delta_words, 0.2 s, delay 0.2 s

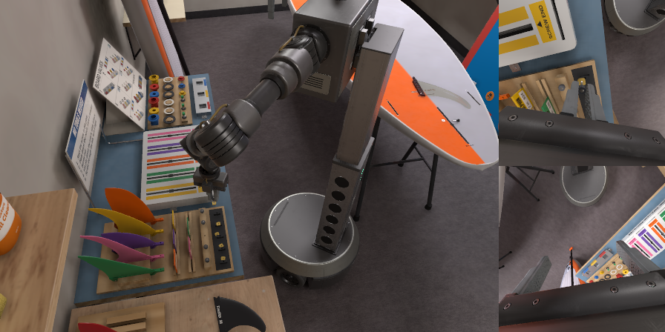R 101 597 1374, 0 100 0, -47 0 -88, 110. L -141 1017 805, 0 100 0, 96 0 -28, 13. Base. Camera 1105, -1 73 68, 100 1 0

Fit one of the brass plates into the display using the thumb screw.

R left 1 away 1 L left 48 up 10 away 82 ccw 1 close 13 B500500500
